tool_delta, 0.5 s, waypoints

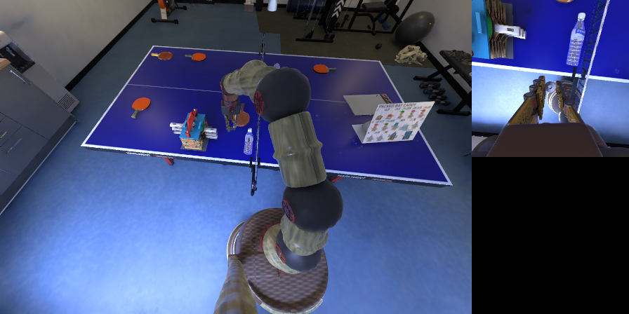R -23 711 603, 0 100 0, 100 0 4, 21. Base. Head -3 60. Camera 1037, 0 87 49, 100 0 0

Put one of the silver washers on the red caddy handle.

R500501500500500501495 B550642464
